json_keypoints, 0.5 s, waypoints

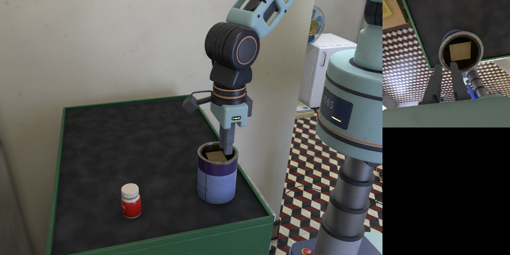R 624 271 128, 0 0 -100, 0 -100 0, 16. Camera 859 862 535, -23 -85 -48, -97 26 0
{"arm": {"points": [624.4, 270.7, 248.4, 624.5, 288.7, 128.4, 624.5, 252.7, 128.4]}}

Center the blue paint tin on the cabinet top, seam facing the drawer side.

{"arm": {"points": [629.6, 283.2, 217.9, 629.6, 301.2, 97.9, 629.6, 265.2, 97.9]}}
